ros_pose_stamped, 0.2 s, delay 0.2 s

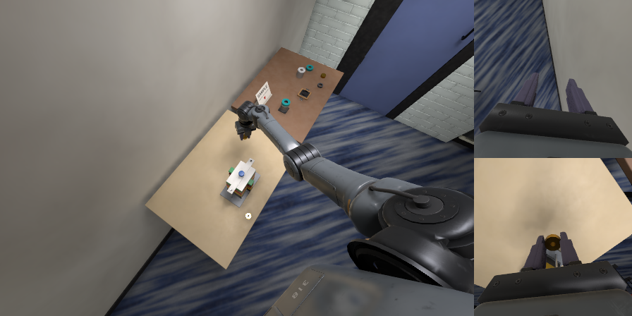R 573 -412 164, 0 0 -100, -40 -91 0, 29. L 304 766 418, 3 65 -76, 100 -4 0, 54. Base. Head -41 65. Camera 206 -39 1019, 32 -27 -91, -65 -76 0
right_pose: {position: {x: 0.5727, y: -0.4120, z: 0.1638}, orientation: {x: 0.978, y: -0.206, z: 0.002, w: 0.001}}
right_gripper: {position: 0.0289}
left_pose: {position: {x: 0.3043, y: 0.7658, z: 0.4178}, orientation: {x: -0.676, y: -0.649, z: -0.251, w: 0.241}}
left_gripper: {position: 0.0540}
base: {forward: 0.0000, left: 0.0000, turn_left: 0.000}
head: {pan: -0.713, tilt: 1.139}

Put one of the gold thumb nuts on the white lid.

right_pose: {position: {x: 0.5462, y: -0.3955, z: 0.1926}, orientation: {x: 0.982, y: -0.188, z: -0.001, w: -0.001}}
right_gripper: {position: 0.0000}
left_pose: {position: {x: 0.3044, y: 0.7658, z: 0.4182}, orientation: {x: -0.677, y: -0.649, z: -0.250, w: 0.241}}
